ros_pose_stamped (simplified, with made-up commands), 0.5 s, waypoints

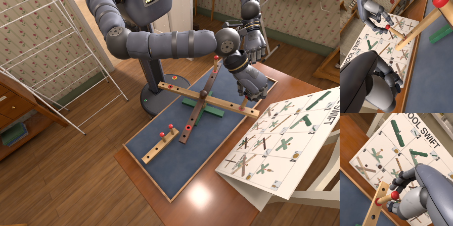R 728 -87 191, 2 0 -100, 96 29 2, 22, tips 16 27 124, 25 64 126, 7 65 125, -10 42 57, -22 42 52. L 629 101 141, 38 -8 -92, -55 78 -30, 0, tips 21 -44 80, 18 -48 124, 6 -44 75, -10 -40 67, -22 -39 60. Base. Camera 835 -472 659, -47 26 -85, 66 73 -14
right_pose: {position: {x: 0.7277, y: -0.0871, z: 0.1913}, orientation: {x: 0.596, y: 0.803, z: 0.007, w: 0.007}}
right_gripper: {position: 0.0224}
right_thumb: {thumb_x: 0.0156, thumb_y: 0.0271, thumb_z: 0.1242}
right_index: {index_x: 0.0245, index_y: 0.0641, index_z: 0.1259}
right_middle: {middle_x: 0.0067, middle_y: 0.0650, middle_z: 0.1254}
right_ring: {ring_x: -0.0099, ring_y: 0.0423, ring_z: 0.0573}
right_little: {little_x: -0.0222, little_y: 0.0416, little_z: 0.0516}
left_pose: {position: {x: 0.6293, y: 0.1005, z: 0.1408}, orientation: {x: -0.314, y: 0.928, z: -0.103, w: 0.169}}
left_gripper: {position: 0.0000}
left_thumb: {thumb_x: 0.0211, thumb_y: -0.0442, thumb_z: 0.0804}
left_index: {index_x: 0.0176, index_y: -0.0475, index_z: 0.1245}
left_middle: {middle_x: 0.0059, middle_y: -0.0435, middle_z: 0.0746}
left_ring: {ring_x: -0.0099, ring_y: -0.0399, ring_z: 0.0666}
left_little: {little_x: -0.0221, little_y: -0.0391, little_z: 0.0598}
base: {forward: 0.0000, left: 0.0000, turn_left: 0.000}

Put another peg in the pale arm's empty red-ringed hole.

right_pose: {position: {x: 0.6957, y: -0.1525, z: 0.2213}, orientation: {x: 0.640, y: 0.755, z: 0.103, w: 0.102}}
right_gripper: {position: 0.0422}
right_thumb: {thumb_x: 0.0151, thumb_y: 0.0184, thumb_z: 0.1242}
right_index: {index_x: 0.0235, index_y: 0.0752, index_z: 0.1249}
right_middle: {middle_x: 0.0066, middle_y: 0.0756, middle_z: 0.1254}
right_ring: {ring_x: -0.0099, ring_y: 0.0397, ring_z: 0.0640}
right_little: {little_x: -0.0214, little_y: 0.0398, little_z: 0.0574}
left_pose: {position: {x: 0.6291, y: 0.1004, z: 0.1418}, orientation: {x: -0.315, y: 0.929, z: -0.105, w: 0.166}}
left_thumb: {thumb_x: 0.0211, thumb_y: -0.0443, thumb_z: 0.0805}
left_index: {index_x: 0.0168, index_y: -0.0474, index_z: 0.1243}
left_middle: {middle_x: 0.0059, middle_y: -0.0429, middle_z: 0.0748}
left_ring: {ring_x: -0.0100, ring_y: -0.0399, ring_z: 0.0665}
left_little: {little_x: -0.0221, little_y: -0.0392, little_z: 0.0598}
base: {forward: -0.0002, left: 0.0000, turn_left: 0.000}
